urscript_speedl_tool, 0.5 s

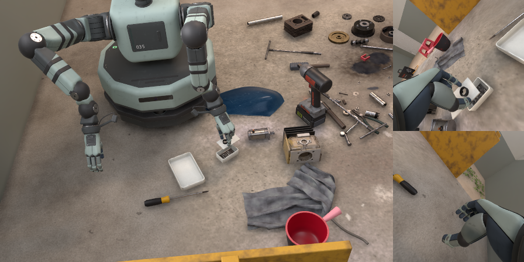R -454 1149 986, 0 100 -6, 5 -6 -100, 53, tips 13 6 104, 17 72 105, 3 72 105, -11 72 102. L 3 1238 1141, 0 100 1, -55 0 84, 19, tips 13 -19 105, 13 -64 106, 5 -38 54, -8 -36 48. Camera 1323, -6 72 69, 100 9 0

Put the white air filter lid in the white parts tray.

speedl(in_tool([0.000, 0.000, 0.000, 0.00, 0.00, 0.00]), a=5) # right
rq_move(88) # right
set_thumb([0.000, 0.000, 0.000]) # right
set_index([0.000, 0.000, 0.000]) # right
set_middle([0.000, 0.000, 0.000]) # right
set_ring([0.000, 0.000, 0.000]) # right
speedl(in_tool([0.024, 0.007, 0.001, 0.00, 0.00, 0.00]), a=5) # left
rq_move(241) # left
set_thumb([0.000, 0.000, 0.000]) # left
set_index([0.000, 0.000, 0.000]) # left
set_middle([0.000, 0.000, 0.000]) # left
set_ring([0.000, 0.000, 0.000]) # left
